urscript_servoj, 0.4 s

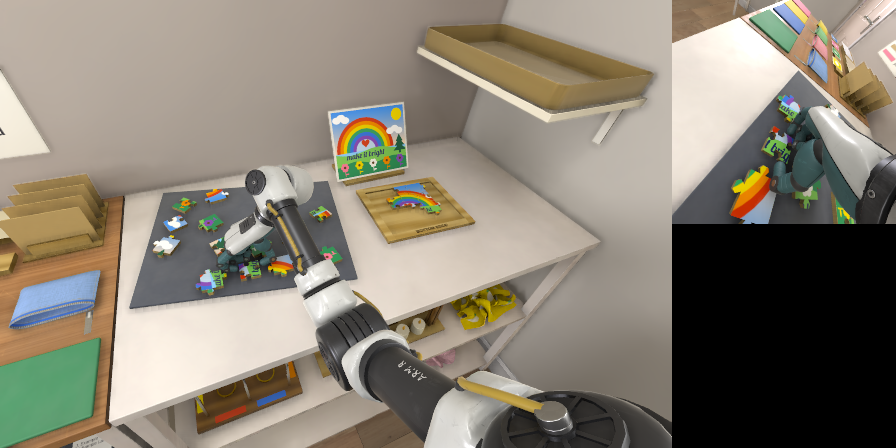R joints 44 8 78 44 -103 -63, 578 -189 6, 0 0 -100, 28 96 0, 30, tips 15 16 107, 16 78 107, 6 43 74, -10 40 66, -22 39 59. Torso joints 275. Base. Head -35 38. Camera 108 -53 579, 58 -45 -68, -58 -81 5
servoj([0.7705, 0.1398, 1.3581, 0.7601, -1.8009, -1.0944])
rq_move(176)
set_thumb([0.015, 0.016, 0.107])
set_index([0.016, 0.078, 0.107])
set_middle([0.006, 0.043, 0.074])
set_ring([-0.010, 0.040, 0.066])
set_little([-0.022, 0.039, 0.059])
set_torso([0.275])
set_base([0.000, 0.000, 0.0000])
set_head([-0.6185, 0.6702])

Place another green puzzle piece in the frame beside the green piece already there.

servoj([0.7702, 0.1401, 1.3578, 0.7614, -1.7999, -1.0951])
rq_move(234)
set_thumb([0.017, 0.024, 0.106])
set_index([0.017, 0.069, 0.107])
set_little([-0.021, 0.039, 0.059])
set_base([0.000, 0.000, -0.0003])
